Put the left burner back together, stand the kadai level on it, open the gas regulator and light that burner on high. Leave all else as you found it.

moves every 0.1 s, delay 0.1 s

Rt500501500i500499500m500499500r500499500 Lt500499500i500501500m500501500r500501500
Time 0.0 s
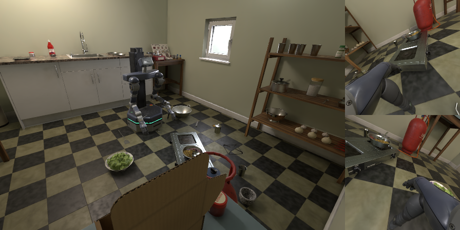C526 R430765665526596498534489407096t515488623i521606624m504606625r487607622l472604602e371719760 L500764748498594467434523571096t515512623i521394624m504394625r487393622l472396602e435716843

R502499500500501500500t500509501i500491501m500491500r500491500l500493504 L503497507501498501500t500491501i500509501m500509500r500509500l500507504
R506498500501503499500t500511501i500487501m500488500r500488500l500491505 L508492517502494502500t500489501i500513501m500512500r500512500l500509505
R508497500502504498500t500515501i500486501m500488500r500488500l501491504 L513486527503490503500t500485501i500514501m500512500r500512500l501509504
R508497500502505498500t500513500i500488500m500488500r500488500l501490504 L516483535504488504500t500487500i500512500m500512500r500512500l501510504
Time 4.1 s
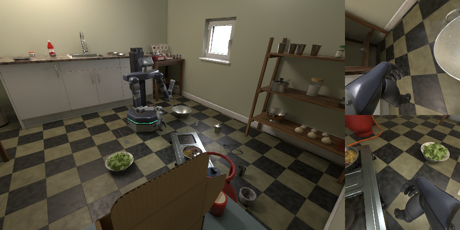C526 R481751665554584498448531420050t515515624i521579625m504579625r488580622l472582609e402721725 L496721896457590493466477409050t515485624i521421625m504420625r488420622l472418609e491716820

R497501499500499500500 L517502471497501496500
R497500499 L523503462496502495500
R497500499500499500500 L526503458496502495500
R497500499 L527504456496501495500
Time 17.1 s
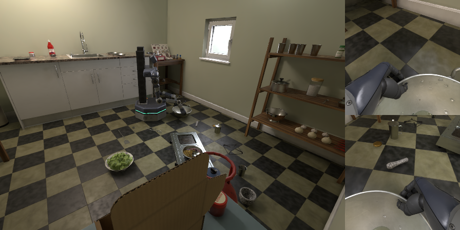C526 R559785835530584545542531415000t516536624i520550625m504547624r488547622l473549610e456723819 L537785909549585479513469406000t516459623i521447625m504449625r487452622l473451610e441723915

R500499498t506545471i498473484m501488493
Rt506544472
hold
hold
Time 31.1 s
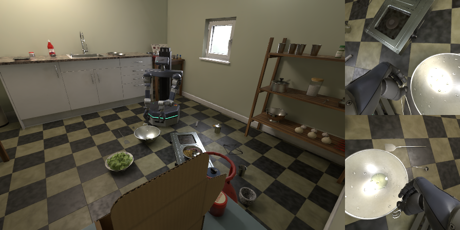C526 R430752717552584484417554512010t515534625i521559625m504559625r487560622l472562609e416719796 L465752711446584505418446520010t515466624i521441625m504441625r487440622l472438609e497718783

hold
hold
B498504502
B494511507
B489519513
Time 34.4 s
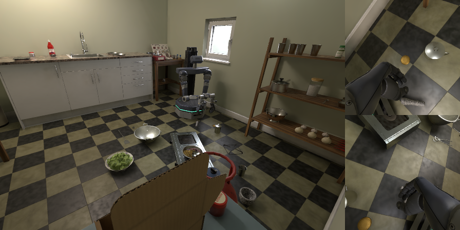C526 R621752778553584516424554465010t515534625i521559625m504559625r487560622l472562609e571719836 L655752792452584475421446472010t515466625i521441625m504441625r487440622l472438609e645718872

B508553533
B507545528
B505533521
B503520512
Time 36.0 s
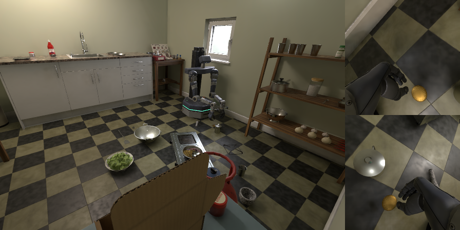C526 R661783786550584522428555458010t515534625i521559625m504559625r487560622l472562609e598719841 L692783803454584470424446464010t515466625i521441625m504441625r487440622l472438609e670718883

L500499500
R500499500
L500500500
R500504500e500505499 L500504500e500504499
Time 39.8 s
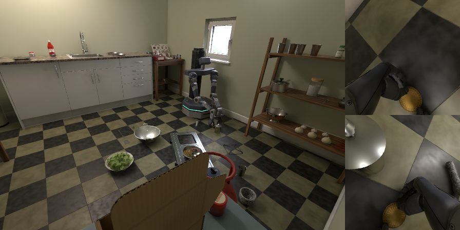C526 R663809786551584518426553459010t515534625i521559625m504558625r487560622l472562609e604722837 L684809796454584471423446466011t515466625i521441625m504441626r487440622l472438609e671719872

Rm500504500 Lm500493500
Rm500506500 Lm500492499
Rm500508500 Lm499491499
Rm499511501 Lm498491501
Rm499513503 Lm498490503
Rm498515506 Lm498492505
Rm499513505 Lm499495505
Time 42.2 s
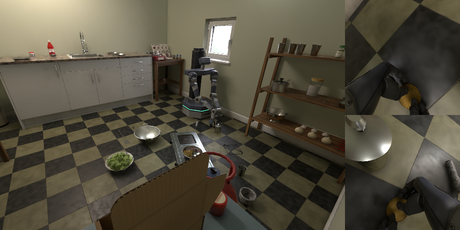C526 R666808787549586518425551458012t515534625i521559625m503563625r487560622l472562609e606721836 L681809795455585472422447466008t515466625i521442625m506445625r487440622l472438609e671718870

R506506507m500494500 L494502497i500495502m500492499
R506501507 L494498497i500494502m497489499
R506495507m500494500 L495492498i500493501m495490498
R504488505m500493499 L497486500i501496500m495493498
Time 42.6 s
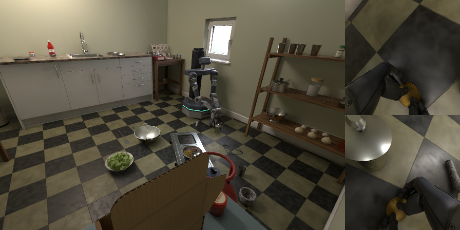C526 R667808788549585518425552459013t515534625i521559625m503564626r487560622l472562609e606722837 L680808794454584471423447466016t515466625i521437627m505434625r487440622l472438609e670718871

R503480501m501491499 L498479499i501501498m496503498r500502499
R502473501 L498473498m498508500r501506497
R502469501m501491499 L498470499i500501499m499508500r502509496
R501467501m500491499 L498467499r501504498
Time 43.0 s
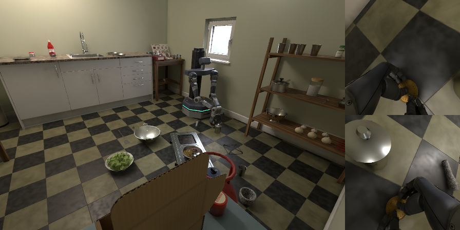C526 R668799789551584518426553459013t515534625i521559625m503563628r487560622l472562609e603724840 L680799795454584471423446466018t515466625i522436625m499430625r487441621l472438609e668721876

R502467501m500490499 L497466499r500499501
R502467502 L497466499r499496502
R503466502m501490498 L498466500
R504466503500499499500m501490498 L499466501500499501500
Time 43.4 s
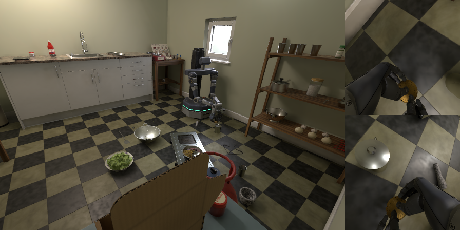C526 R667785789551584518426553459013t515534625i521559625m502563631r487560622l472562609e601724841 L680784795454584471423446466018t515466625i522436625m498430625r488441621l472438609e667722878

R505467506 L500467503
R506468508501498499500m501490498 L501468505499499501500
R507470509501498499500m501489498 L501470507499498501500
R507474509m501489498 L501475507
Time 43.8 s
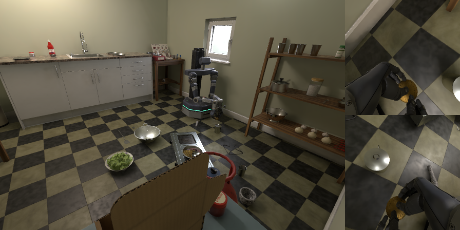C526 R669771790550584519427554458013t515534625i521559625m503564632r487560622l472562609e602724840 L681771797455584470423446465018t515466625i522436625m498430625r487441621l472438609e667722879

R506480507500498499500m501489498 L500481505
R504489505m501489498 L499489502
R502496503 L498495500
R502498502501500499500m500489498
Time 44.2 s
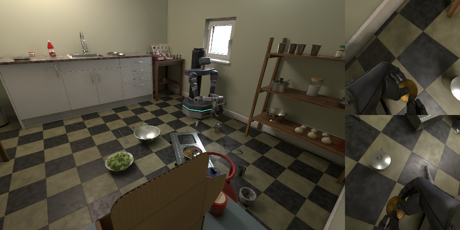C526 R670764792550584520428553456013t515534625i521559625m503564634r487560622l472562609e603723840 L682764799455584470424446464018t515466625i522436625m498430625r487441621l472438609e667723879

hold
Rm501489498
B500495498
Rm501489498 B499486494
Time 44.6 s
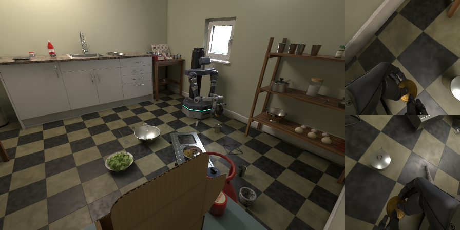C526 R670764792550584520428554457013t515534625i521559625m502564635r487560622l472562609e602723840 L682764799455584470424446464018t515466625i522436625m498430625r487441621l472438609e666723879

B497475490
B496466487
Rm501489498 B496458483
B495450480
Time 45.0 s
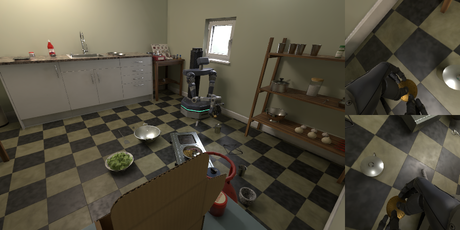C526 R655764786551584518426554459013t515534625i521559625m502564636r487560622l472562609e587723835 L667764792454584472423446467018t515466625i522436625m498431625r487441621l472438609e652723872

B494444478
B494439476
B493436474
B493435473
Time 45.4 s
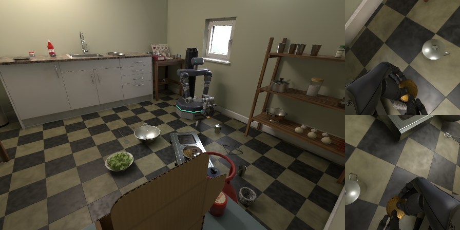C526 R623764774552584515423554464013t515534625i521559625m503564636r487560622l472562609e557723828 L635764779452584475420446472018t515466625i522436625m498431625r487441621l472438609e625723859

B493435473
B493436474
Rm501489497 B493438475
Rm501488497 B494443477
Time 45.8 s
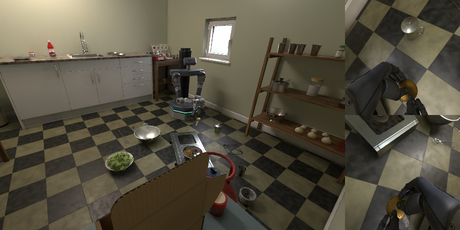C526 R585764764553584510421554471013t515534625i521559625m503564636r487560622l472562609e524723823 L598764768450584479418446479018t515466625i522436625m498431625r487441621l472438609e594723849

B495449480
B495456482
B496464485
B497473489
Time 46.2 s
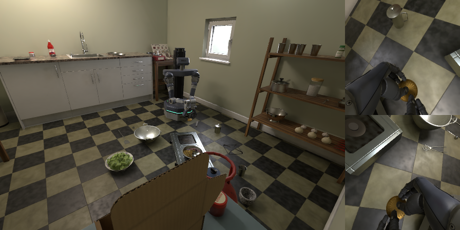C526 R556764758554584507419554476013t515534625i521559625m503563636r487560622l472562609e501723821 L569764761449584482417446484018t515466625i522436625m498431625r487441621l472438609e572723843

B499483494
B500493497
B508496500
B521491502
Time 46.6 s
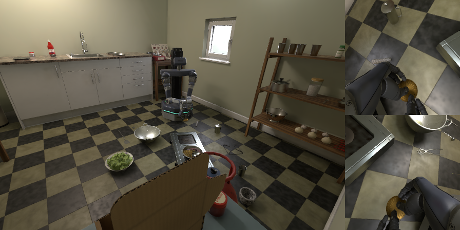C526 R548764756554584506419554477012t515534625i521559625m503563636r487560622l472562609e496723819 L561764759449584483417446485018t515466625i522436625m498431625r487441621l472438609e567723840

B534485504
B541481504
B540482503
B531486503
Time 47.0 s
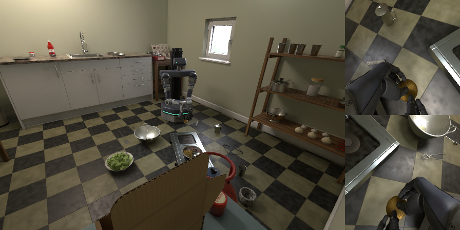C526 R546765740554584507419554476012t515534625i521559625m503563636r487560622l472562609e493723801 L559764743449584483417446484018t515466625i522436625m498431625r487441621l472438609e564723823

B517493502
hold
hold
B500500500
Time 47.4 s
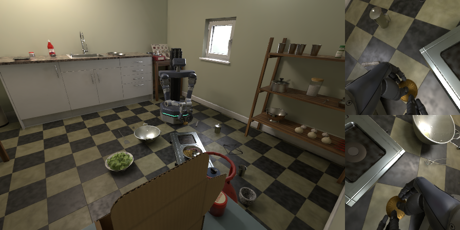C526 R545764733554584507419554476012t515534625i521559625m503563636r487560622l472562609e492723796 L559764737449584482417446484018t515466625i522436625m498431625r487441621l472438609e564723819

B502499500
B502498500
B503498500
B504498500
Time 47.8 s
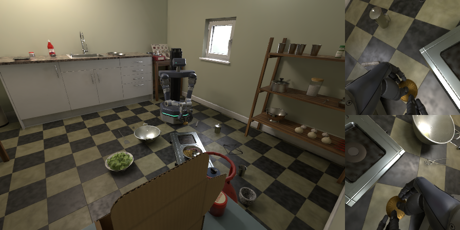C526 R545764733554584507419554476012t515534625i521559625m503563636r487560622l472562609e492723795 L558764736449584482417446484018t515466625i522436625m498431625r487441621l472438609e563723817

B504498501
B504498501
B505498500
B506498500
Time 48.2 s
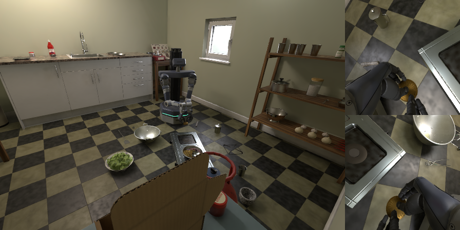C526 R545764731554584507419554476012t515534625i521559625m503563636r487560622l472562609e492723793 L558764734449584482417446484018t515466625i522436625m498431625r487441621l472438609e563723815

B506498501
B506497501
B507497500
B507497500
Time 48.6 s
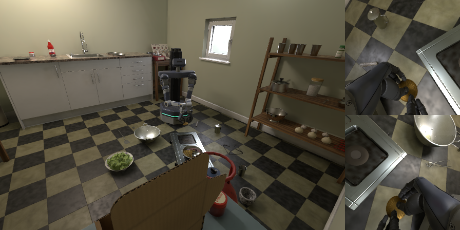C526 R544764728554584507419554476012t515534625i521559625m503563636r487560622l472562609e491723790 L558764731449584482417446484018t515466625i522436625m498431625r487441621l472438609e563723812

B507496501
B508496501
B509496501
B509496501
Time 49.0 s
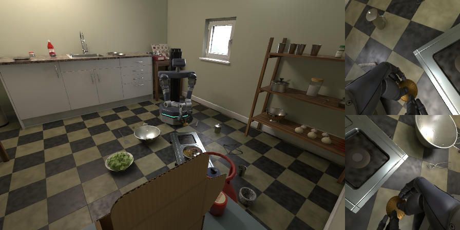C526 R544764724554584507419554476012t515534625i521559625m503563636r487560622l472562609e491723786 L557764728449584482417446484018t515466625i522436625m498431625r487441621l472438609e562723809

B508496501
B509496501
B509496501
B509496501
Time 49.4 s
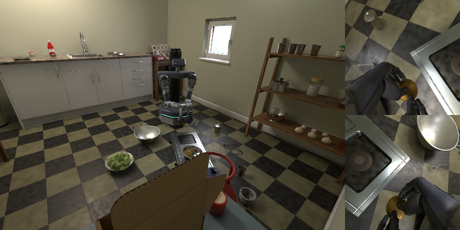C526 R544764720554584507419554475012t515534625i521559625m503563636r487560622l472562609e490723782 L557764723449584482417446483018t515466625i522436625m498431625r487441621l472438609e561723805

B510496501
B510496500
B510495500
B510495501
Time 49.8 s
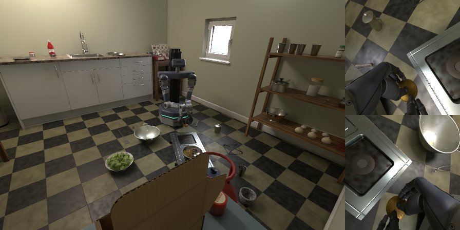C526 R543764715554584508419554475012t515534625i521559625m503563636r487560622l472562609e489723777 L556764719449584482417446483018t515466625i522436625m498431625r487441621l472438609e561723800

B510496501
B509496501
B509496501
B510495501
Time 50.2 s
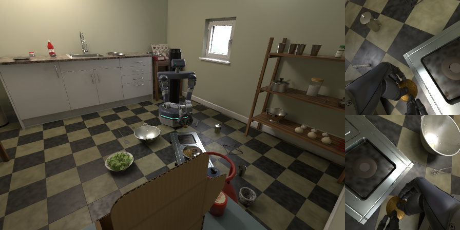C526 R543764711554584508419554475012t515534625i521559625m503563636r487560622l472562609e489723772 L556764714449584482417446483018t515466625i522436625m498431625r487441621l472438609e560723796

B510495501
B509496501
B509496501
B509496501
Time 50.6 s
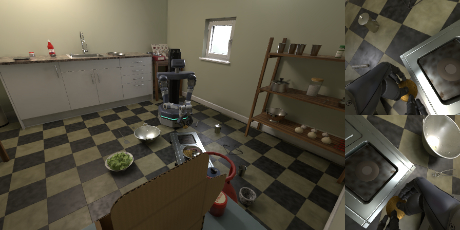C526 R542764706554584508420554475012t515534625i521559625m503563636r487560622l472562609e488723768 L556764710449584481417446483018t515466625i522436625m498431625r487441621l472438609e559723791

B509496501
B509496501
B508496500
B508497500
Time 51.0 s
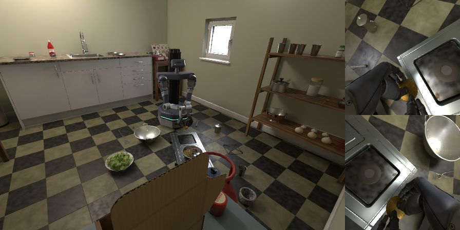C526 R542764702554584508420554474012t515534625i521559625m503563636r487560622l472562609e488723763 L555764706449584481418446482018t515466625i522436625m498431625r487441621l472438609e559723787

B507497501
B507497501
B507497501
B506497500
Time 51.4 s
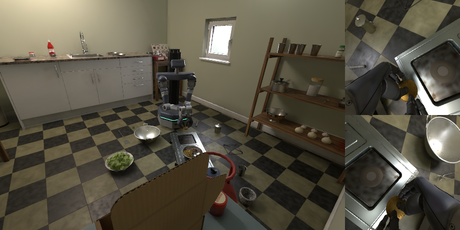C526 R542764699554584508420554474012t515534625i521559625m503563636r487560622l472562609e487723760 L555764702449584481418446482018t515466625i522436625m498431625r487441621l472438609e558723784

B506497500
B505498501
B505498501
B504498500
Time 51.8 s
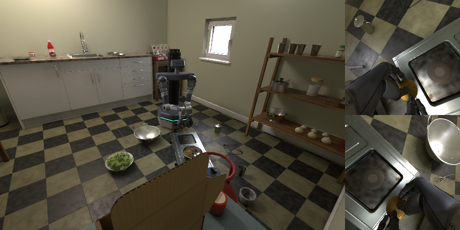C526 R541764696554584508420554474012t515534625i521559625m503563636r487560622l472562609e487723757 L555764700449584481418446482018t515466625i522436625m498431625r487441621l472438609e558723781

B504498500
B503498500
B503499500
hold
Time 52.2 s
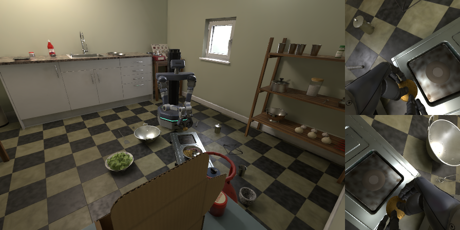C526 R541764694554584508420554474012t515534625i521559625m503563636r487560622l472562609e487723756 L554764698449584481418446482018t515466625i522436625m498431625r487441621l472438609e558723779

B502499501
hold
hold
B507497500
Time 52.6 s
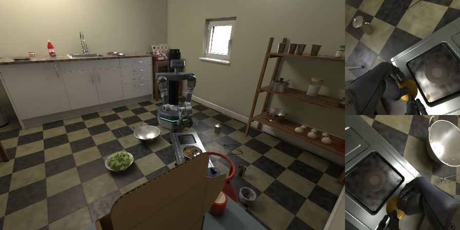C526 R541764693554584508420554474012t515534625i521559625m503563636r487560622l472562609e487723755 L554764697449584481418446482018t515466625i522436625m498431625r487441621l472438609e558723779

B520491501
B533485503
B540482504
B539483504
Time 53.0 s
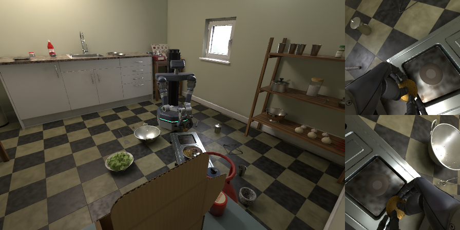C526 R540764683553584509420554474012t515534625i521559625m503563636r487560622l472562609e485723741 L553764686449584481418446481018t515466625i522436625m498431625r487441621l472438609e556723766

B531486503
B517492501
hold
hold
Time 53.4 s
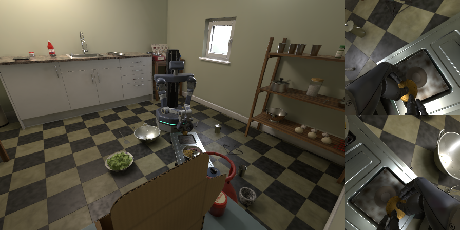C526 R539765670554584509420554473012t515534625i521559625m503563636r487560622l472562609e484723731 L552764674450584481418446481018t515466625i522436625m498431625r487441621l472438609e554723756

hold
hold
hold
hold
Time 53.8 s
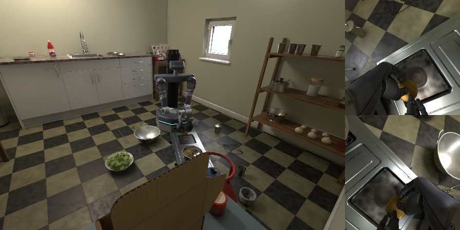C526 R539764671553584509420554473012t515534625i521559625m503563636r487560622l472562609e484723732 L552764675450584480418446481018t515466625i522436625m498431625r487441621l472438609e554723757

R504504498 L500504497499499501500
R507510494500499499500 L502511493
R509516491 L504516490500498501500
R510519490500498499500 L505519489
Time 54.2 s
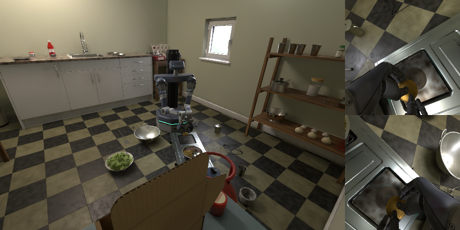C526 R541769668553584509420554472012t515534625i521559625m503563636r487560622l472562609e485722730 L554769672450584480418446480018t515466625i522436625m498431625r487441621l472438609e555722755

R510521490 L505521489499499500500
R509521492 L504521490499499500500
R506518495 L501519494
R504515498 L499515496
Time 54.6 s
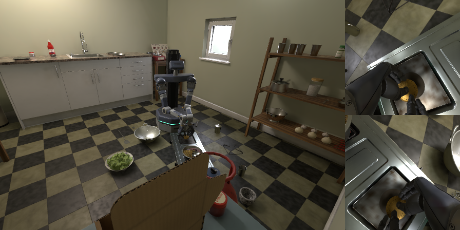C526 R543779664553584510421554471012t515534625i521559625m503563636r487560622l472562609e487720727 L557779669450584479418446479018t515466625i522436625m498431625r487441621l472438609e556721752

R503512500 L498512497
R503510500m501488497 L498510498
R504505498 L499505496
R506503495500500499500 L499502492
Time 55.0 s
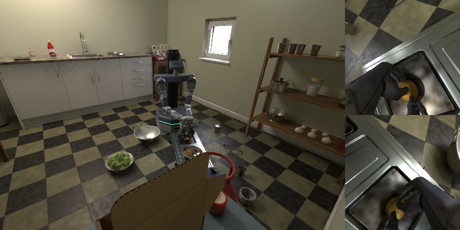C526 R543782663553584510421553471010t515534625i521559625m503558635r487560622l472562609e488720726 L557783668450584479418447479018t515466625i522436625m498430625r487441621l472438609e556720751

R507503494m500492498 L499500490
R506503495m500492497 L498499491
R506504497m501492497 L497501494
R504506500m501491497 L496504496
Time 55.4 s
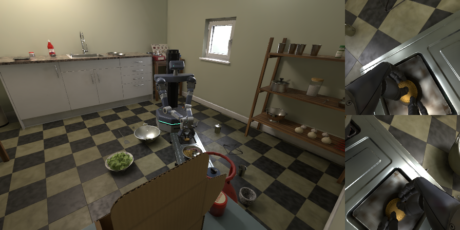C526 R544783660552585510420553471008t515534625i521559625m503555634r487560622l472562609e490718724 L559784665451585479418447478018t515466625i522436625m498430625r487440621l472438609e556719748

R505505502
Rm500493498
Rm500494498 Lr500499501
Lr501498501
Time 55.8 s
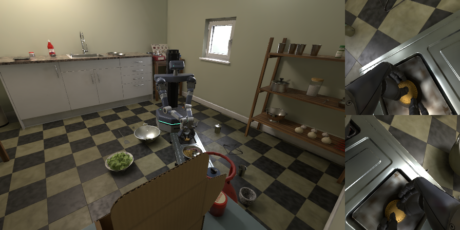C526 R544783659552585510420553471007t515534625i521559625m503552633r487560622l472562609e490718723 L559784665451585480418447478018t515466625i522436625m498430625r487440621l472438609e557718748

Rm501494498
R505504504 L495500498r501498501
R502503502 L499500499
R498502501m500494498 L503498501
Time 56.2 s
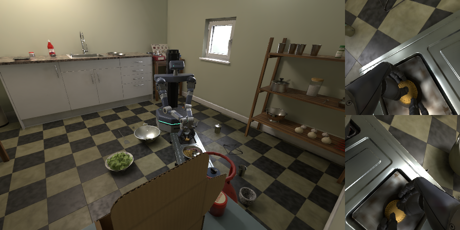C526 R543784659553584510421553471005t515534625i521559625m504549633r487560622l472562609e490718723 L559784665451584480418447479018t515466625i522436625m498431625r488440622l472438609e557719748

R494497500500500499500m500493497 L507495502r500499501
R491492498m500493497 L509492503r499499500
R489487497m501495498 L510487504r499499500
R488483499 L510481505
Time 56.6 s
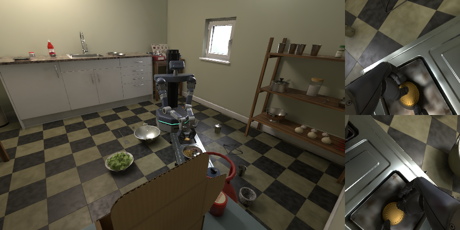C526 R540781659553584510421554471002t515534625i521559625m504542630r487560622l472562609e487719724 L563781666450584479419446479015t515466625i522436625m500436624r487441622l472438609e558720750

R488480500 L512477507
R487479501 L513477511
R487478502 L513479512
R487481503 L511483510
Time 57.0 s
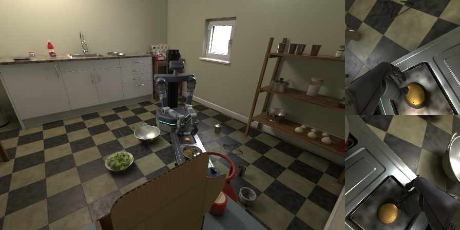C526 R534772659553584510421554471002t516533625i521559625m505541630r487560622l472562609e484721727 L568771670450584478419446479015t515466625i522436625m500437624r487441621l472438609e559722753

R492489503 L506490507
hold
R500500500
hold
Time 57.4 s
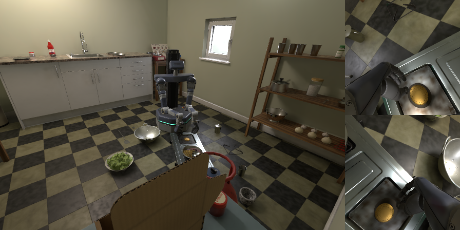C526 R532769660553584510421554471002t516533625i521559625m505541630r487560622l472562609e483722727 L570769672450584479419446479015t515466625i522436625m500437624r487441621l472438609e559722754

L499500499
L493504495501499498500
L485509491501499496500
L479513488502500494500
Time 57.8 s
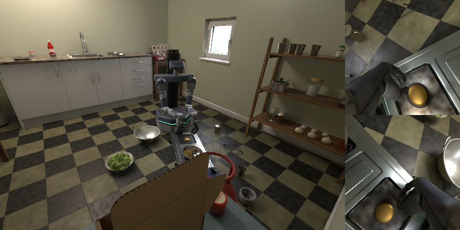C526 R532769660553584510421554471002t516533625i521559625m505541630r487560622l472562609e483722727 L567771670452585479417448478015t515466625i522436625m500437624r487441621l472438609e558721752

L477515487502500493500
L480516489502499494500
L485516492501500495500
L492515495500500497500
